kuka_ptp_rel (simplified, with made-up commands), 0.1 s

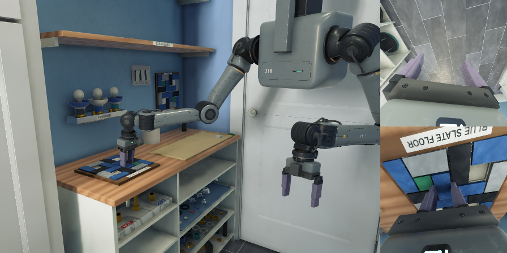R joints 27 12 12 63 26 -85 25, 558 -487 34, 6 -14 -99, 92 39 0, 36. L joints -29 16 -16 131 12 -95 9, 268 218 55, 9 5 -99, 2 100 5, 94. Torso joints 535. Base. Camera 1032 674 465, -57 -79 -21, -81 59 0

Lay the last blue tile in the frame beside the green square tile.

R: PTP_REL {A1 -0.05, A2 -0.01, A3 -0.01, A4 0.05, A5 0.01, A6 -0.01, A7 0.00}
R: GRIP(50.9)
